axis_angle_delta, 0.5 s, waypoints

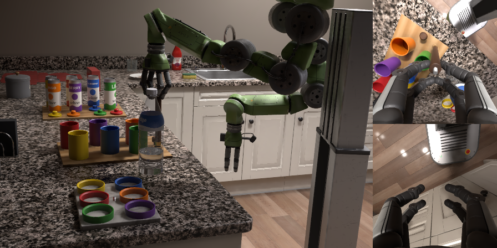R 246 -200 809, 0 0 -100, 12 99 0, 40, tips 18 -28 147, 18 28 146, -18 28 146, -18 -28 146. L 543 -1 1131, 1 0 -100, -81 59 0, 15, tips 18 16 145, 18 -15 146, -18 -5 142, -18 5 142. Base. Camera 388 1614 1471, 3 -96 -26, -100 -3 3

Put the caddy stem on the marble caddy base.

right position: 0.0 0.0 0.0; gripper: 4.0; thumb: 0.0 0.0 0.0; index: 0.0 0.0 0.0; middle: 0.0 0.0 0.0; ring: 0.0 0.0 0.0
left position: 3.6 -1.7 10.9; rotation: -0.09 0.05 0.99 15.6; gripper: 0.1; thumb: 0.0 -1.7 -0.7; index: 0.0 2.4 -1.1; middle: 0.0 1.3 -0.7; ring: 0.0 -1.3 -0.7
base: 0.0 0.1 0.0
